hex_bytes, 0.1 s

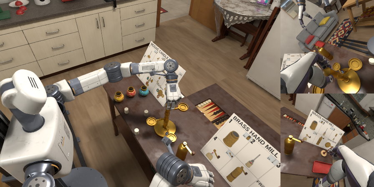R 189 733 258, 0 100 0, 98 0 21, 96, tips 15 -12 123, 21 106 124, 4 106 125, -13 107 122, -28 104 102. L 156 809 682, 0 100 -1, -9 1 100, 20, tips 17 -27 124, 23 -62 125, 5 -62 125, -10 -43 56, -22 -41 51. Base. Camera 1044, 0 72 69, 100 0 0

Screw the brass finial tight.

8008008008008008000008008008008008008008008008008008008008008008007F38047FD7ED7FA5A2BA07F781B8037FA7E38028007E3804800800800800800800800800800
